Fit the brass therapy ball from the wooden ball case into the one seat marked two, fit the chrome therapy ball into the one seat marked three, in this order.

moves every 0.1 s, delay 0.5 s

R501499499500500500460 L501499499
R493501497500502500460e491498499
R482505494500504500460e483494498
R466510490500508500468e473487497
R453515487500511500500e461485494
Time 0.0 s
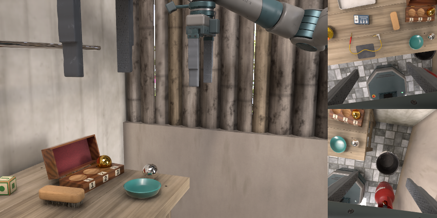C509 R526519474500600500538500593128e605482483 L478507374500600500537500593128e470453291

R443518485501513500500e448493489
R437519484501515501500e440502484
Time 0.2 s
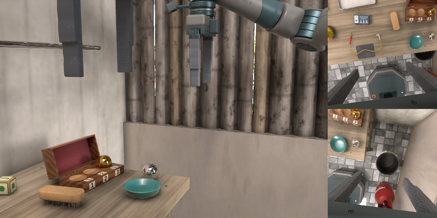C509 R526519474500600500538500592088e605482483 L478507374500600500537500593128e470453291

R433521483501515501500e438506480
R432523482500516501500e436508476
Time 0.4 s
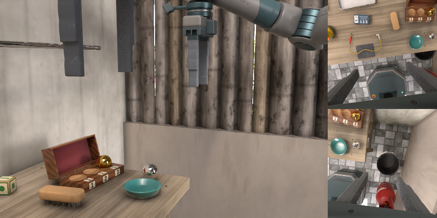C509 R523520473500600500540500592061e603482483 L478506375500600500537500593128e470453291

R432524482501516501500e436509472
R433524482501516501500e435512467
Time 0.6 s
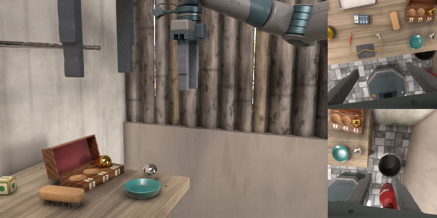C509 R515523471501600499546500589056e598479482 L478507374500600500537500593128e470453291

R434528482501516501500e439512464
R437533483501516501500
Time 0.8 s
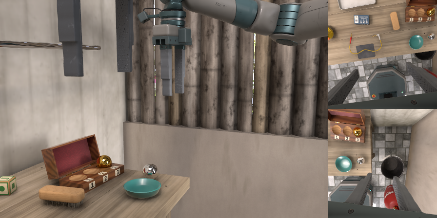C509 R505526469501600500553500585056e589478480 L478506374500600500537500593128e470453291

R444540485501514501500
R454544487501512501500
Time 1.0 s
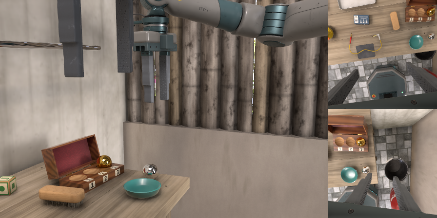C509 R491531466501600499562500578056e574480475 L478507375500600500538500593128e470453291

R468543490501509501500
R481538493
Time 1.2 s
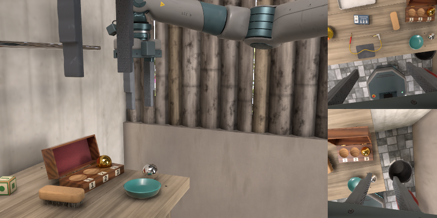C509 R483534464501600500567500574056e568481472 L478507374500600500537500593128e470453291

R491527496
R497516498
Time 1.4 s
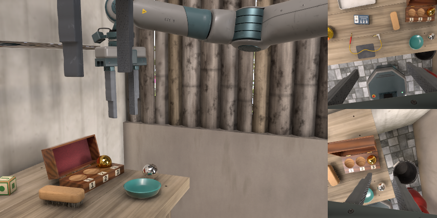C509 R472540462501600500574500567056e559483466 L478507374500600500537500593128e470453291

hold
hold
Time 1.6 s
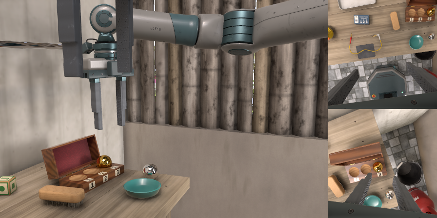C509 R465547460501600500578499562056e551485460 L478507374500600500537500593128e470453291

hold
hold
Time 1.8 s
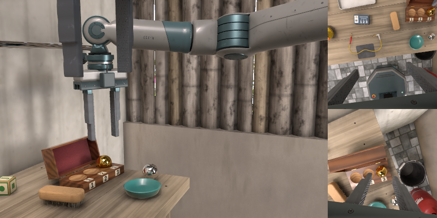C509 R461554459501600500580499560056e546489455 L478507374500600500537500593128e470453291

hold
hold
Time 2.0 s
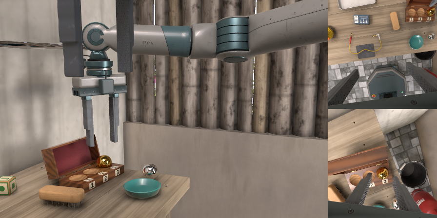C509 R461556459501600500580500560056e546489455 L478507374500600500537500593128e470453291

R502498498
R502497498
hold
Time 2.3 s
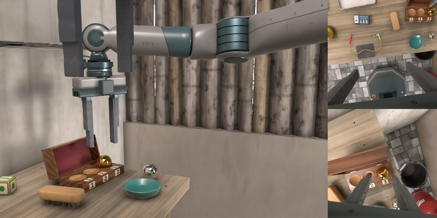C509 R461556459500600500580500560056e546490455 L478507374500600500537500593128e470453291

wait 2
R501500498
R501509499
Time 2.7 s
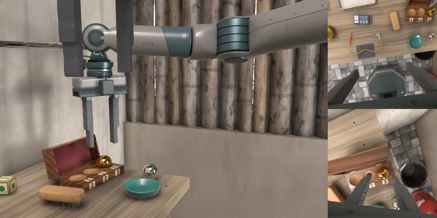C509 R461556459500600500580500560056e546490455 L478507374500600500537500593128e470453291

R501519499500501500500
R502528499
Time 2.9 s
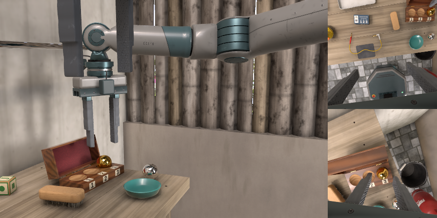C509 R461556459500600500580500560056e547490456 L478507374500600500537500593128e470453291

R502531499
R502527499
R501520499
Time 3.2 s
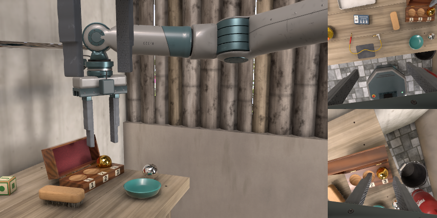C509 R461556459500600500580500560056e547490455 L478507374500600500537500593128e470453291

R501511499
hold
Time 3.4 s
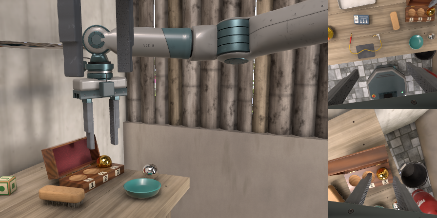C509 R461558459500600500580500560056e547491455 L478507374500600500537500593128e470453291

hold
R501499498
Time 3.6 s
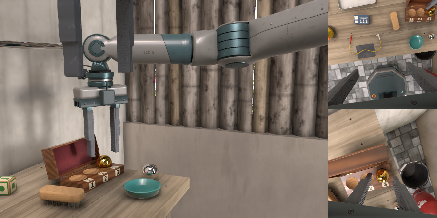C509 R461564459500600500581500559056e547493455 L478507374500600500537500593128e470453291

hold
hold
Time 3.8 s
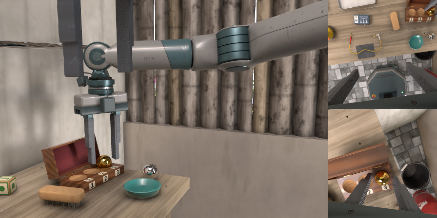C509 R461568459501600500581500559056e547495454 L478507374500600500537500593128e470453291

R501499499500500500460
R501499499500500500460
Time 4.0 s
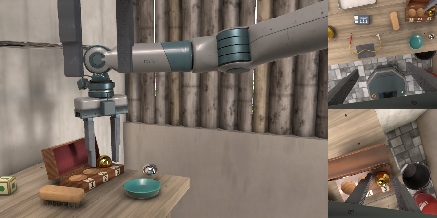C509 R461569459500600500581500559056e547496454 L478507374500600500537500593128e470453291

R501499499500500500460
hold
R501494499
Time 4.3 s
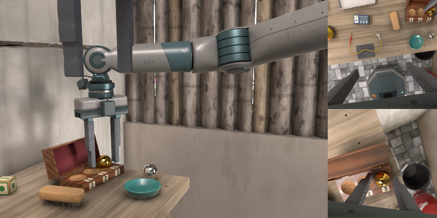C509 R461569459500600500581500559056e547496454 L478507374500600500537500593128e470453291

R501487498
R498480493
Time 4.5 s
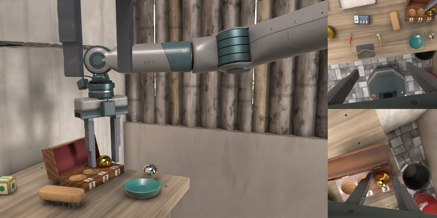C509 R461569459500600500581500559041e547496454 L478507374500600500537500593128e470453291

R493475485
R489479477
R486490471
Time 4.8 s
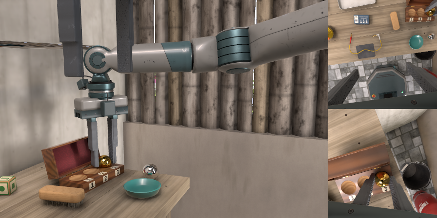C509 R461569459500600500581500559039e547496454 L478507374500600500537500593128e470453291

R486503473
R490513480
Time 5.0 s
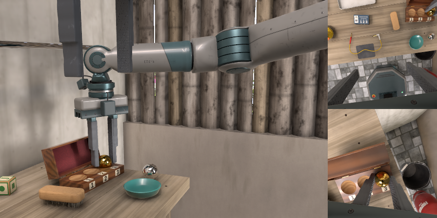C509 R461568459500600500581500559039e547495454 L478507375500600500537500593128e470453291

R495516488
R499515494
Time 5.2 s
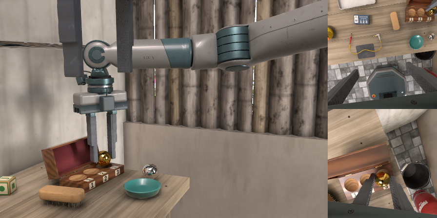C509 R461565457500600500581500559039e546494454 L478507375500600500537500593128e470453291

R500510497
R501504498500500501500
